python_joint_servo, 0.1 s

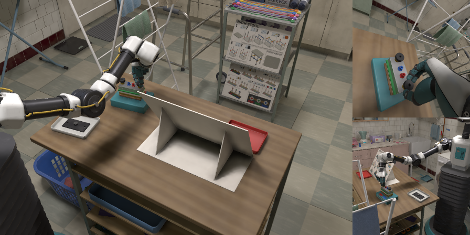R joints 55 33 55 49 -88 -48, 599 -463 130, -1 0 -100, 84 55 -1, 24, tips 16 27 124, 23 66 125, 6 66 125, -9 40 57, -22 40 52. Torso joints 360. Base. Camera -614 -804 993, 75 11 -65, 14 -99 -1
arm.servo_j([0.962, 0.584, 0.956, 0.858, -1.537, -0.842])
arm.gripper.move(0.024)
arm.move_thumb(0.016, 0.027, 0.124)
arm.move_index(0.023, 0.066, 0.125)
arm.move_middle(0.006, 0.066, 0.125)
arm.move_ring(-0.009, 0.040, 0.057)
arm.move_little(-0.022, 0.040, 0.052)
torso.move(0.360)
base.move(0.000, 0.000, 0.000)

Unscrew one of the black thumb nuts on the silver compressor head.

arm.servo_j([0.863, 0.589, 1.119, 0.793, -1.481, -0.583])
arm.gripper.move(0.030)
arm.move_thumb(0.015, 0.024, 0.124)
arm.move_index(0.024, 0.069, 0.126)
arm.move_middle(0.006, 0.068, 0.125)
arm.move_ring(-0.010, 0.040, 0.057)
arm.move_little(-0.021, 0.040, 0.052)
